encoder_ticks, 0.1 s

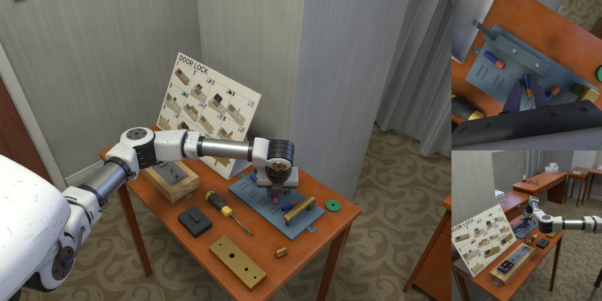R joints -14 85 90 87 113 92 -96, 801 -250 44, 28 13 -95, 41 -91 0, 24. Torso joints 630. Base. Camera 79 -504 865, 65 38 -65, 48 -88 -4
1884,3017,3070,3038,3332,3095,952,24,630,0,0,2048

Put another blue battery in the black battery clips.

1884,3009,3079,3037,3341,3085,950,24,630,0,0,2048
